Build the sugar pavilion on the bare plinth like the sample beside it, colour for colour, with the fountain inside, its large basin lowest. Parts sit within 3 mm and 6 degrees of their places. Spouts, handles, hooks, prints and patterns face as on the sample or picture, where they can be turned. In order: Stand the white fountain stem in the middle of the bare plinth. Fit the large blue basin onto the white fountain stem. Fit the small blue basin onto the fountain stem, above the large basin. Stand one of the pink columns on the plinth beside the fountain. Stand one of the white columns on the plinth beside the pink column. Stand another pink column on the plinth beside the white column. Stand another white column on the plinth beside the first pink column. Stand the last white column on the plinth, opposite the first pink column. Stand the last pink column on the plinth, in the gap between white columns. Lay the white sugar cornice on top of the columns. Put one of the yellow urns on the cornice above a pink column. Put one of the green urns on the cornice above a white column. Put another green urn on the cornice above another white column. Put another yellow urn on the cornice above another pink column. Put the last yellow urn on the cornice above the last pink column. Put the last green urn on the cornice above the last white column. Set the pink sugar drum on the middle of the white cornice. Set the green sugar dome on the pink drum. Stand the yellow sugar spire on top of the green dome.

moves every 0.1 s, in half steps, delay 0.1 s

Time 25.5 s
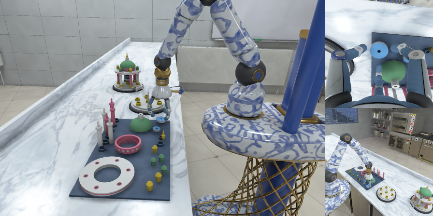C524 R503613485500600500452500412063t500460647i534520647m466520647e540484454

R500500500500500500500
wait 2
R500506500
R500516500
R500526500
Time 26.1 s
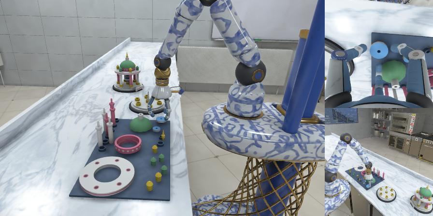C524 R503614485500600500452500412063t500460647i534520647m466520647e538485455

R500530500
R500526500
R500516502
R500508500
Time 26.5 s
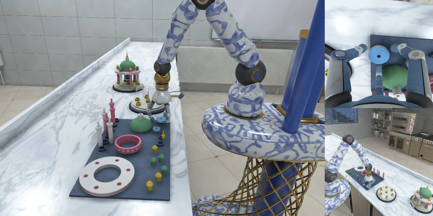C524 R503620485501600500452500412063t500460647i534520647m466520647e535488456

R500502500
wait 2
Rt500506500i495497500m505497500
hold
Rt500506500m505497500
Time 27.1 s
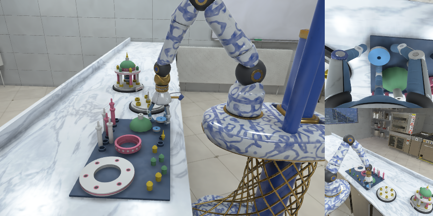C524 R503621485500600500452500412058t500463647i532519647m468519647e534488456

Rt500506500i495497500m505497500
Rt500502499i498499499m502499499
Rt500505498i494496498m506496498
Rt500506498i493496498m508495498
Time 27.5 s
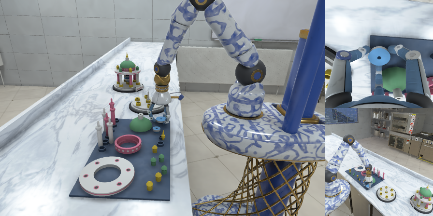C524 R503621485500600500452500412048t500468647i528516646m472516647e534488456

hold
Rm506496498
hold
hold
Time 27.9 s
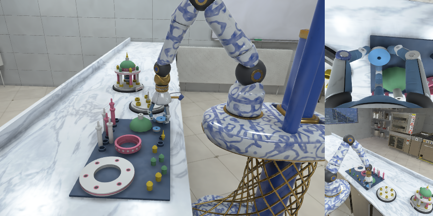C524 R503621485500600500452500412045t500469646i527515646m474516647e534488456

R500486500
R499470506
R493452523
R484440544
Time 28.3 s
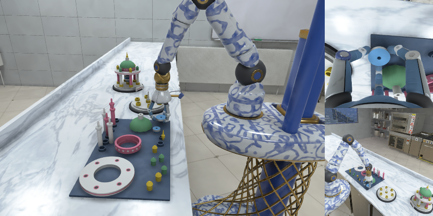C524 R503616486500600500452500412045t500469646i527515646m474516646e538486456

R476444569
R470452589e494506527
R466458600e481514534
R464460600e479518537
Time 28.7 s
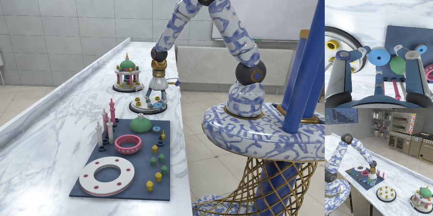C524 R497605501500600499452500412045t500469646i527515646m474516646e538486461

R466460598e478520541
R467460596e478524543
R467462594e478526545
R470468587e478528545
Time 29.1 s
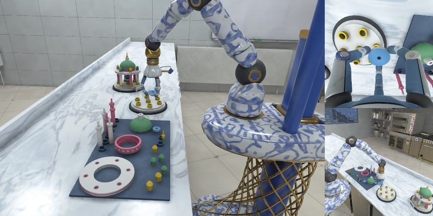C524 R490597522501600499452500412045t500469646i527515646m474516646e533491471

R474490569e476530539
R484514546
R491524523
R497522508
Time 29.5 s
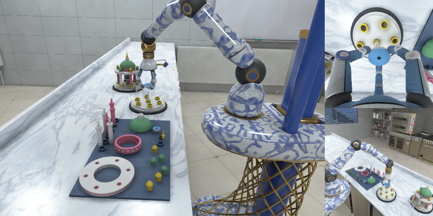C524 R485596535501600499452500412045t500469646i527515646m474516646e529497478

hold
R500504500
R500500500
hold
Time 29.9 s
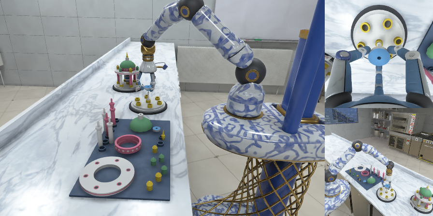C524 R485598536500600500452500412045t500469646i527515646m474516646e528497478

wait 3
R500500500
R502504500498500500500
R502508500
R500510500m506495498
R500510500
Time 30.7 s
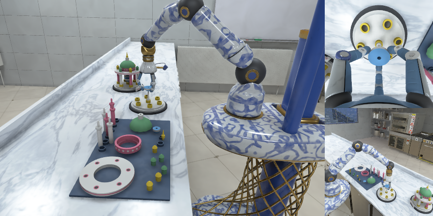C524 R485600536500600499452499412045t500469646i527515646m474516646e528498479

R500510500
R500510500
R500510500
R502510500
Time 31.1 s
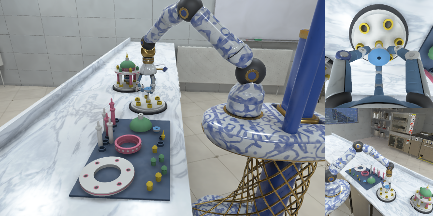C524 R485602536500600499452499412045t500469646i527515646m473515646e527499479

R502510500
R500510500
R500510500
R500510500
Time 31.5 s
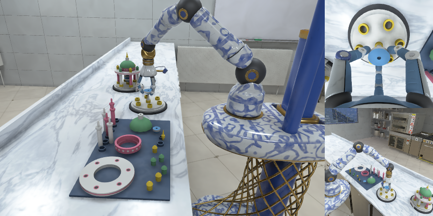C524 R485604536500600499452499412045t500469646i526515646m473515646e526500480

R500510500
R500508500
R500510500
R500510500
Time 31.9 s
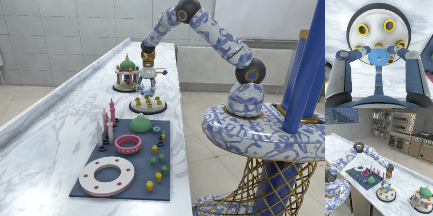C524 R485606536500600499452499412045t500469646i526515646m473515646e526501480

R500510500
R500510498
R500510498
R500510500
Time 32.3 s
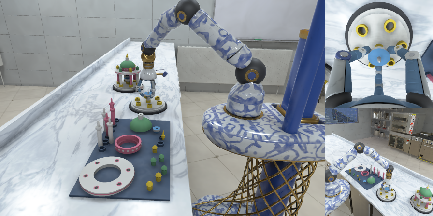C524 R485609536500600499452499412045t500469646i526515646m473515646e525501481

R500510500
R500508500
R502504500
R502502502
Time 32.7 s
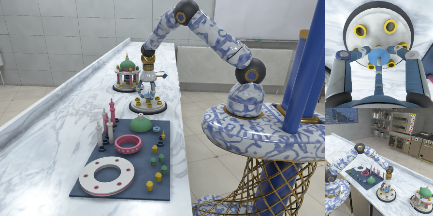C524 R485611536500600499452499412045t500469646i526515646m473515646e525502481

hold
R500500500
hold
hold
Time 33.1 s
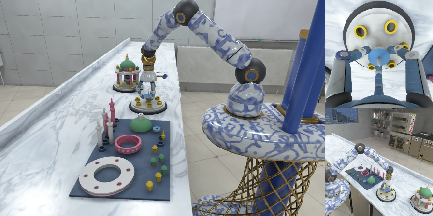C524 R486611536500600499452499412045t500469646i526515646m473515646e525502481

hold
Rt500502499i497498499m503498499
Rt500499500i499500500m501500500
Ri501501500m499500500
Rt500499500i502501500m499501500
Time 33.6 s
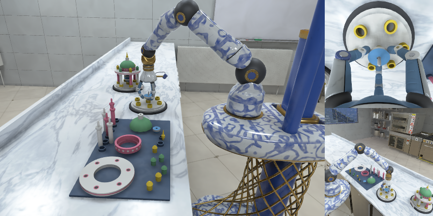C524 R486611536500600499452499412047t500468646i527516646m473516647e525502481

Rt500498500i502501500m498501500
Rt500497500i502501500m498501500
Rt500495500i504503500m495503500
Ri504502500
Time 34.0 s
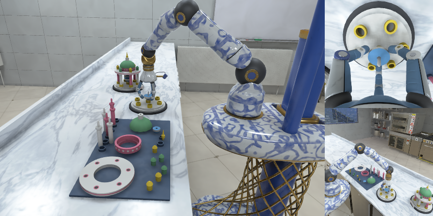C524 R486611536500600499452499412052t500465646i529517646m470517647e525502481

hold
Rt500499500i502501500
R500494500
R500482500
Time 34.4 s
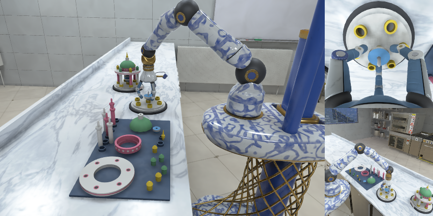C524 R486611536500600499452499412060t500462646i533519646m467519647e525502481

R501462496500498500500
R502440488e517470478
R505432466500494500500e525460463
R511440437500488500500e537450453
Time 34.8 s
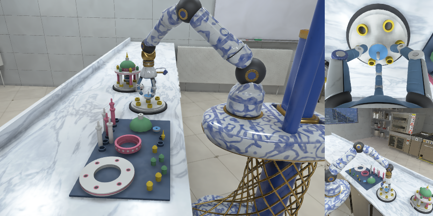C524 R486601534500600499453499412061t500462646i533519646m467519647e529496477

R516460413498482500500e542450447
R518484401498480500500
R516500397500478498500
R516506395500478498500
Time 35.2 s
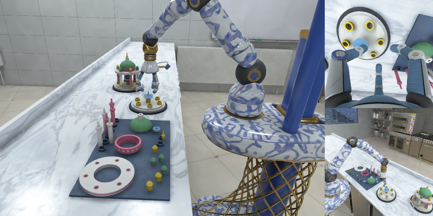C524 R489595516500600499465499406061t500462646i533519646m467519647e537486466

R519506394498478500500
R518506396498478500500
R518506398500478498500
R516506395500478498500e530484460
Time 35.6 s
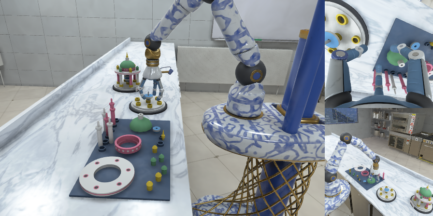C524 R492596493500600499481499402061t500462646i533519646m467519647e545481457

R516508395500478500500e527486461
R518514398498478500500e525490467
R516528409498480500500
R512546425498482500500
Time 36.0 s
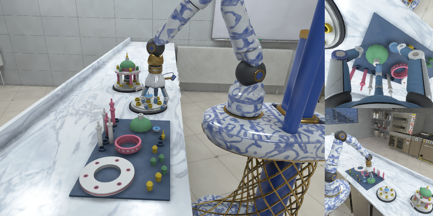C524 R496599471500600500497500400061t500462646i533519646m467519647e550479450

R507556446500486500500
R504556470500492500500
R502544488498496500500
R502530498498498500500
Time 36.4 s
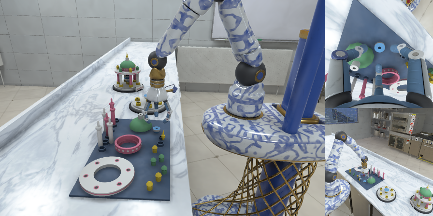C524 R497610462501600500506500400061t500462646i533519646m467519647e544483447

R502516500
hold
hold
hold
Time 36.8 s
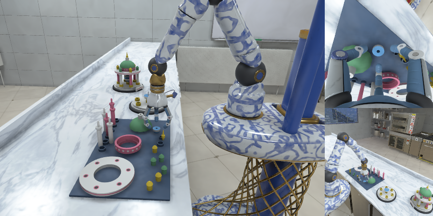C524 R498613461501600499506499400061t500462646i533519646m467519647e542484447

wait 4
R498508502t500505500i496498500m505498500
R498518502
R498528502t500501500i498499500m502499500
R500532500t500504499i494496498m506496498
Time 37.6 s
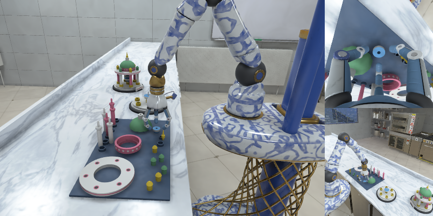C524 R497617462501600499506499400053t500466646i530518646m470518647e539486448

R500526500502500502500t500501500i499499500m502499500
R500516500t500505499i495497499m505497499
Rt500499501i501501501m498501501
hold
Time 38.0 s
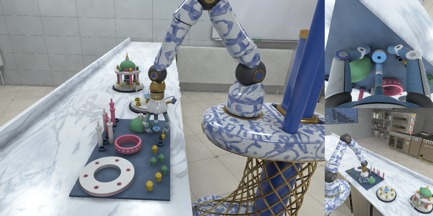C524 R497621462500600500506500400045t500469646i527515646m474515646e537488448

hold
Rt500506500i496497500m505497500
Rt500512500i490494500m510494500
Rt500504500i498498500m503498500
Rt500505498i494497498m506496498
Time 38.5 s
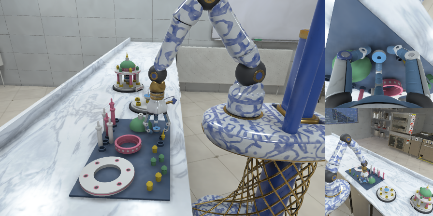C524 R497621462500600500506500400035t500475647i523513647m478513647e537488448

Rt500503500i498499500m502499500
Rt500504500i497498500m504498500
Rt500499500i501501500m499500500
Rt500502498i496498498m504497498
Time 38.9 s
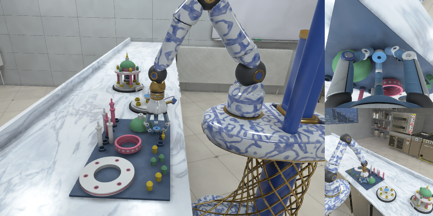C524 R497620462500600500506500400031t500477647i521512646m480512647e537488448

Rt500504498i494497497m506496497
hold
Rt500504499i495497499
hold
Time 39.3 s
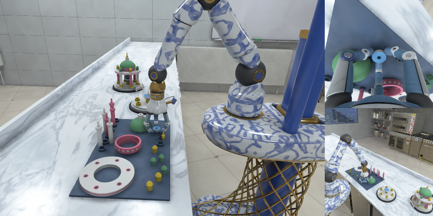C524 R497621462500600500506500400029t500478646i520511645m481511646e537488448

hold
hold
R500488502
R499470504
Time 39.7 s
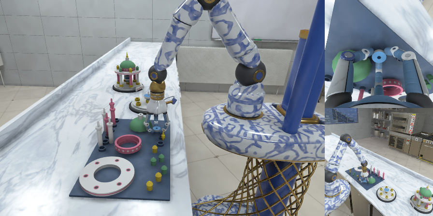C524 R497620462500600500506500400029t500478646i520511646m481511646e537487448

R498446512
R496428528e546468504
R492428555
R487440581
